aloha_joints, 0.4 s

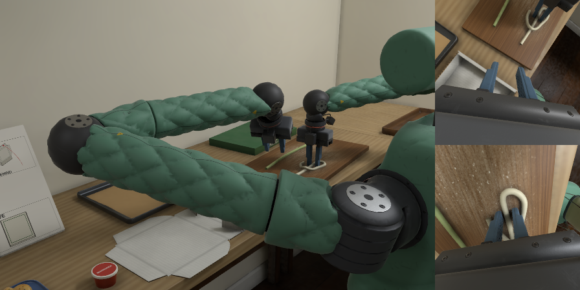R joints 118 63 -117 128 -81 81 -43, 595 -291 31, 0 0 -100, -97 -26 0, 19. L joints 106 39 -87 135 -96 63 44, 547 -47 157, 30 -49 -82, -85 -53 0, 35. Torso joints 548. Camera -317 882 599, 73 -60 -32, -64 -77 -2
[1.848, 0.687, -1.526, 2.364, -1.679, 1.103, 0.766, 0.31, 2.063, 1.097, -2.035, 2.242, -1.418, 1.421, -0.750, 0.17, 0.548]

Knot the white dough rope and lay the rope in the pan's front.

[1.848, 0.687, -1.526, 2.363, -1.679, 1.103, 0.766, 0.31, 2.062, 1.097, -2.034, 2.241, -1.415, 1.421, -0.752, 0.12, 0.548]
